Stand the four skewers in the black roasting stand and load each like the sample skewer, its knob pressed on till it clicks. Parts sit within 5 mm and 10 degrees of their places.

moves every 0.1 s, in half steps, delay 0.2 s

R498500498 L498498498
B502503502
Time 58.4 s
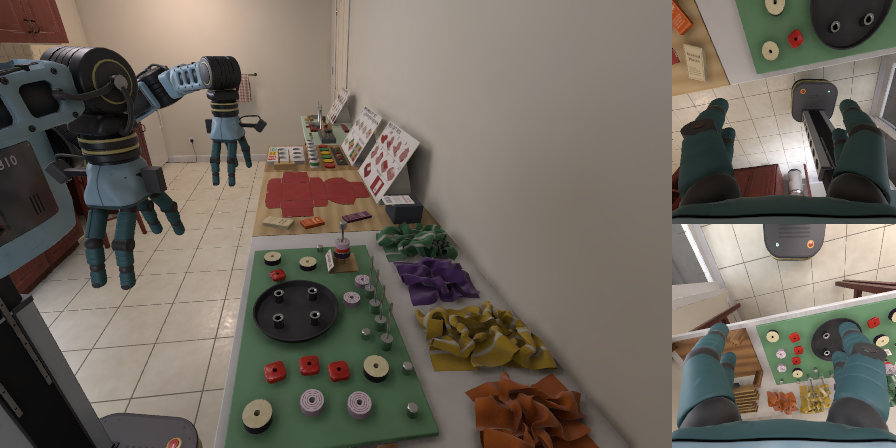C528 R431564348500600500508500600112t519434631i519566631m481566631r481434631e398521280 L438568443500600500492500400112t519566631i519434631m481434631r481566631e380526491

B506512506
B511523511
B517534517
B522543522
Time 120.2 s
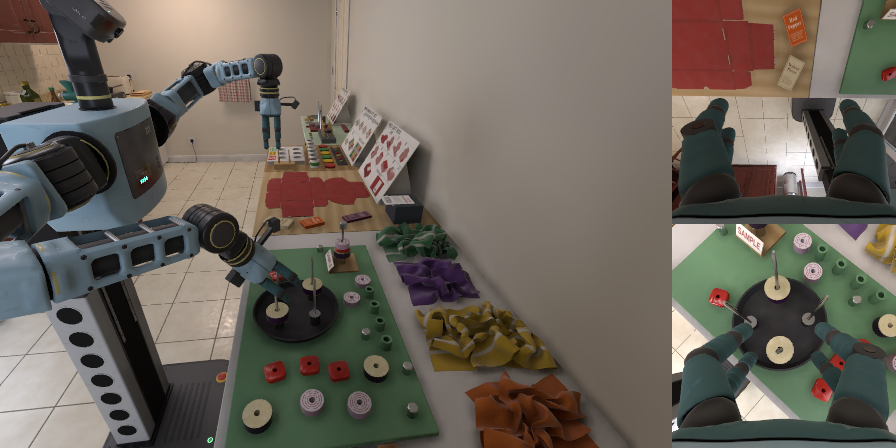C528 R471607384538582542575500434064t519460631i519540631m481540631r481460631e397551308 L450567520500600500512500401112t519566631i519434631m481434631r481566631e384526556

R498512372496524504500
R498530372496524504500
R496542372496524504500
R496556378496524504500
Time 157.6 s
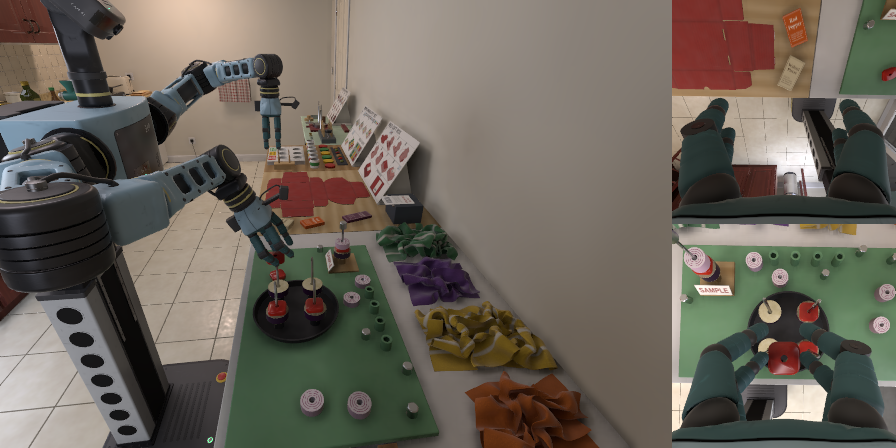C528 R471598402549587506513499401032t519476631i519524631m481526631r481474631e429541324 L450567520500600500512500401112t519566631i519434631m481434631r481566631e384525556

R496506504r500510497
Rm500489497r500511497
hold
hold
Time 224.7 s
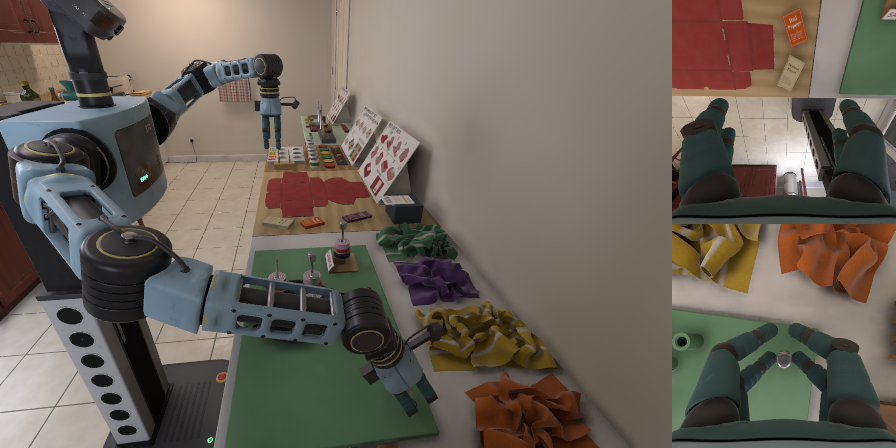C528 R534628340548587513527500404012t519486630i519513630m481517632r481483632e434559329 L450567520500600500512500401112t519566631i519434631m481434631r481566631e383525556

R395438578502474502500m500497499
R395440578502474502500m500497499r500504499
R395442580500474502500
R393442580500474502500m500496498
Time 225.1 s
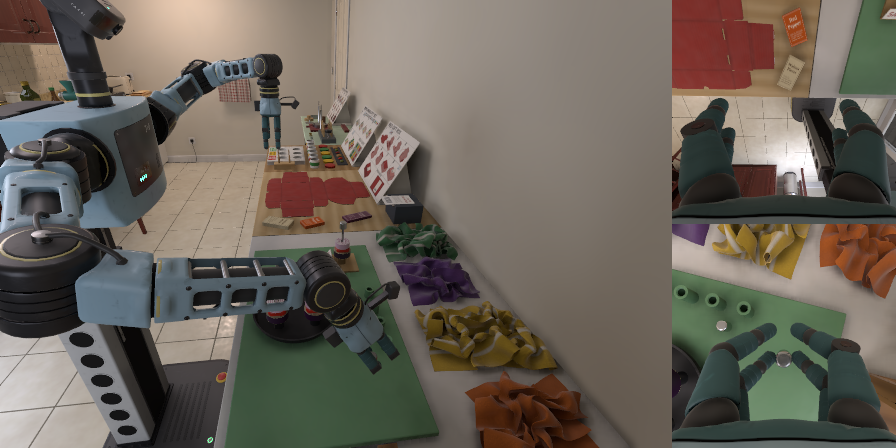C528 R518618352547586519539499408014t519485631i519515631m481516632r481483632e421553318 L450567520500600500512500401112t519566631i519434631m481434631r481566631e383525556

R393444580502474502500r500504498
R391446580502474502500r500505498
R391450580502474502500
R392454582500474502500
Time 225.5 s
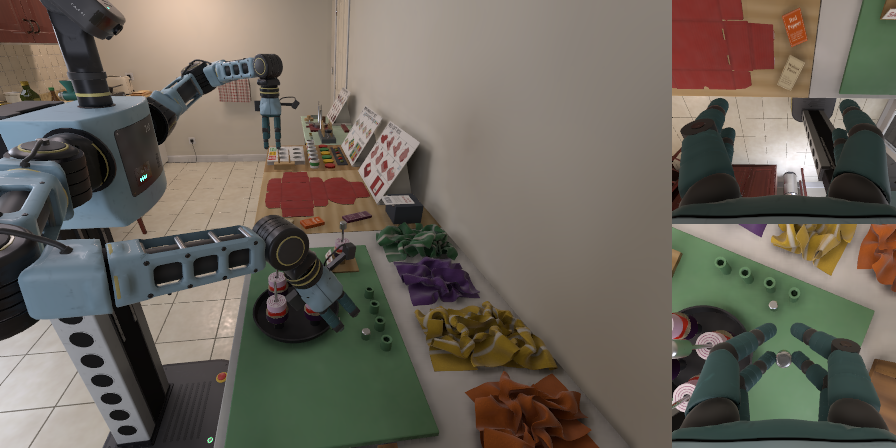C528 R501608366544586525551499414014t519485631i519515631m481516631r481483632e412550313 L450567520500600500512500401112t519566631i519434631m481434631r481566631e384525556

R393460580500474502500
R397468576500478504500r500505498
R413484564500482502500m500495498r500506498
R439502545
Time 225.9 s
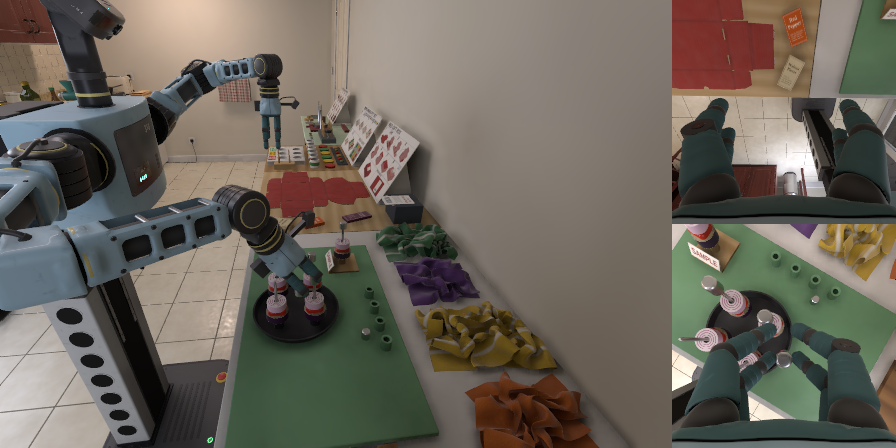C528 R484600379540586531563499422014t519485631i519515631m481516631r481484631e406548310 L450567520500600500512500401112t519566631i519434631m481434631r481566631e384525556

R462514525502494502500
R482512512502496502500
hold
hold
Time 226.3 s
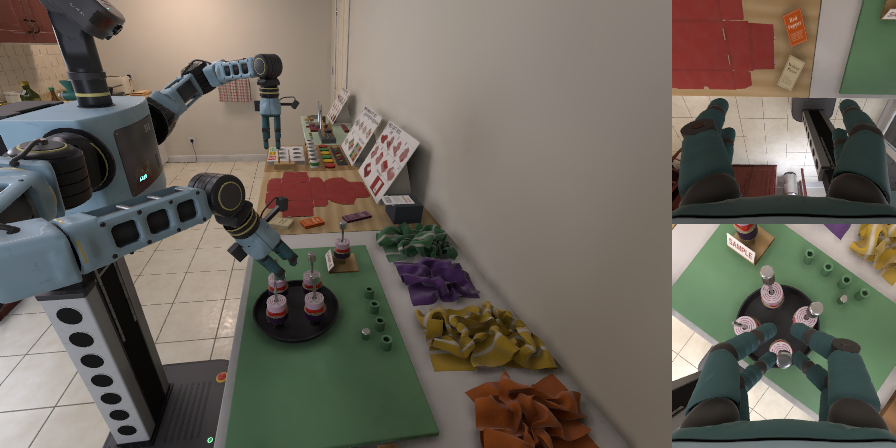C528 R472599388537587534569499427014t519485631i519515631m481516631r481484631e404548310 L450567520500600500512500401112t519566631i519434631m481434631r481566631e384525556

Rm500494498r500506498
hold
Rr500507498
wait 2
R498504498m500493498
R496508496
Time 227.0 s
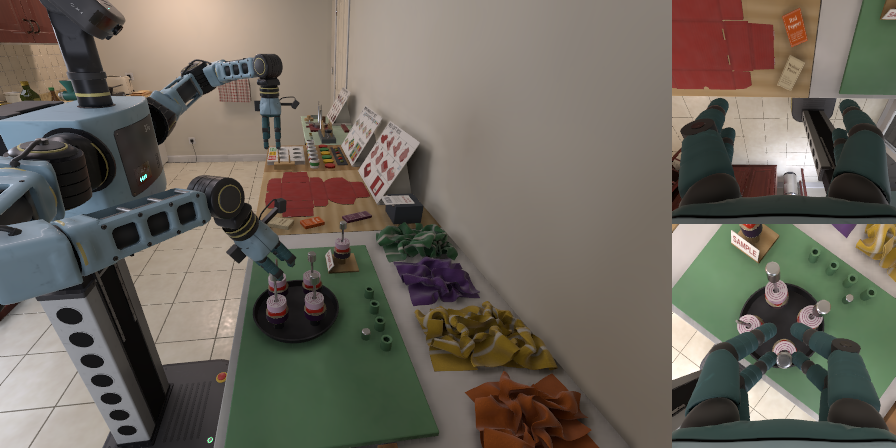C528 R471600389536587535570500428014t519485631i519515631m481516631r481484631e404548310 L450567520500600500512500401112t519566631i519434631m481434631r481566631e384525556

R496514496
R498516498r500508498
R498516498m500492498
R498514500
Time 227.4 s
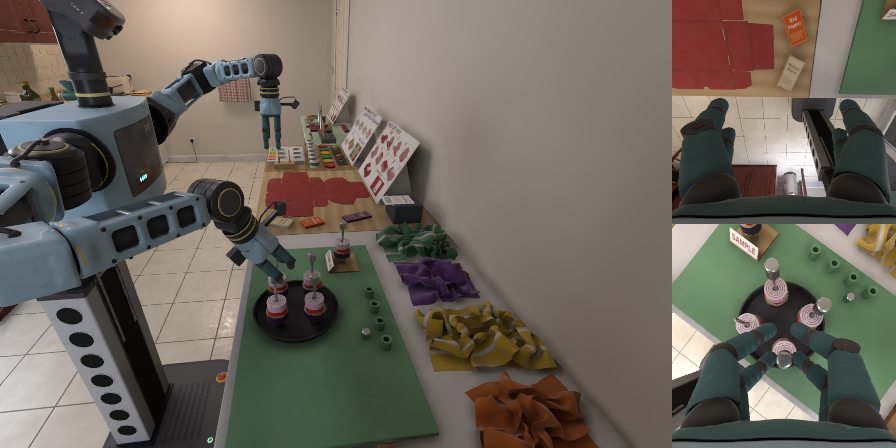C528 R471602388536587535570500428014t519485631i519515631m481516631r481484631e404548310 L450567520500600500512500401112t519566631i519434631m481434631r481566631e384525556

hold
R498504500
hold
hold
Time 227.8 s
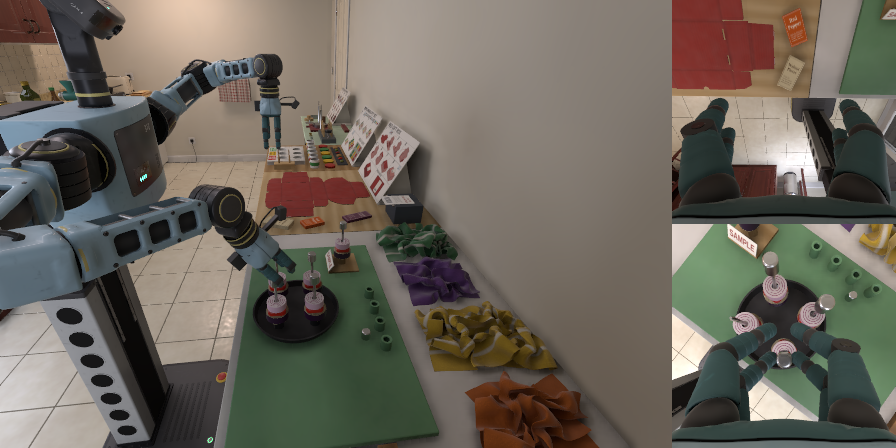C528 R471604388536587535570500428014t519485631i519515631m481516632r481484631e404549310 L450567520500600500512500401112t519566631i519434631m481434631r481566631e384525556

Rt500489500i500511500m500503498r500496498
Rm500505498r500494498
Rt500492500m500506499r500493499
Rm500507500r500493500
Rm500505501r500495501
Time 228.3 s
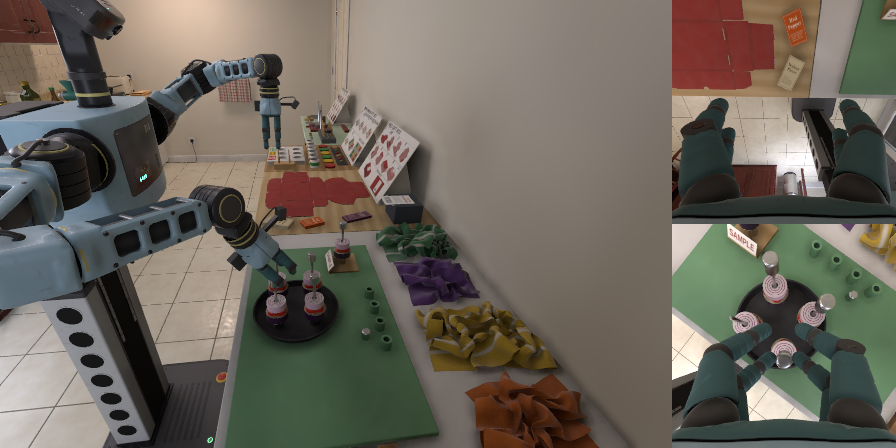C528 R471604388536587535570500428028t519477631i519521631m481518630r481482630e404549310 L450567520500600500512500401112t519566631i519434631m481434631r481566631e384525556

Rm500504501
hold
R498496500
R498482500
R500468498
